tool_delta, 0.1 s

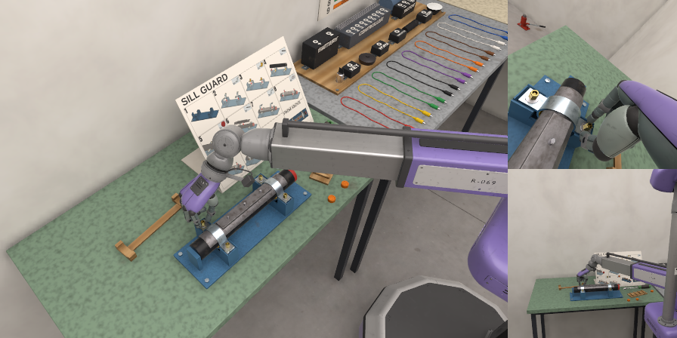R -146 850 572, 0 100 0, -77 0 -63, 2, tips 15 33 122, 16 63 122, 6 36 86, -9 31 79, -18 32 70. Base. Camera 929, -2 75 66, 100 2 0

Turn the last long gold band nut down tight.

R500501500500500503501t500501500i500499500m500500500r500500499l500501501 B500500500
